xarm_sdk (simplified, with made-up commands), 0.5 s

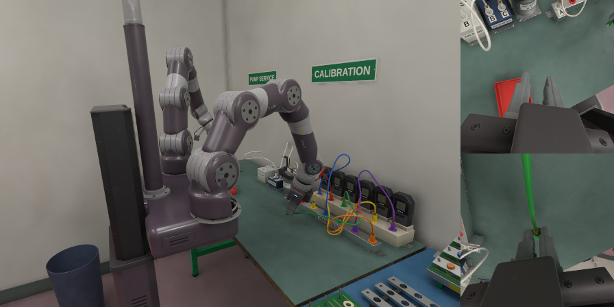R 423 -19 62, -9 38 -92, -85 -51 -13, 12. L 336 344 241, 48 -32 -82, -57 -82 -1, 23. Base. Camera -149 -771 533, 39 88 -25, 91 -42 -5
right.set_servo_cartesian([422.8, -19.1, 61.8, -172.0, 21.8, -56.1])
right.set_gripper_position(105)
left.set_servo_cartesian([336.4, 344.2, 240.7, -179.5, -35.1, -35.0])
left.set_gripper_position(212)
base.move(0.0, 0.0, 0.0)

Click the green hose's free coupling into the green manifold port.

right.set_servo_cartesian([440.2, -57.5, 110.4, -166.9, -7.9, -40.8])
right.set_gripper_position(0)
left.set_servo_cartesian([336.5, 344.3, 240.7, -179.5, -35.1, -34.9])
base.move(0.0, 0.2, 0.0)
